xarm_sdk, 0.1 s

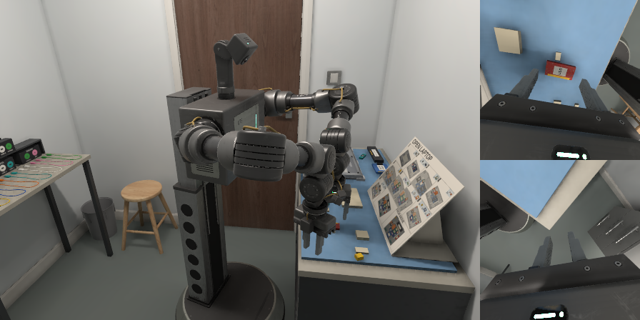R 454 -259 904, 0 0 -100, 93 -36 0, 31. L 465 -10 867, -1 0 -100, -98 -19 1, 81. Base. Camera 597 -988 1509, -41 82 -40, 90 44 -4
right.set_servo_cartesian([453.7, -258.9, 904.3, 179.8, -0.2, 68.6])
right.set_gripper_position(241)
left.set_servo_cartesian([465.3, -9.9, 866.5, 179.7, 0.2, -79.3])
left.set_gripper_position(625)
base.move(0.0, 0.0, 0.0)

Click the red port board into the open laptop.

right.set_servo_cartesian([453.5, -258.4, 904.5, 179.8, -0.2, 68.6])
left.set_servo_cartesian([465.5, -10.1, 864.4, 179.8, 0.0, -79.3])
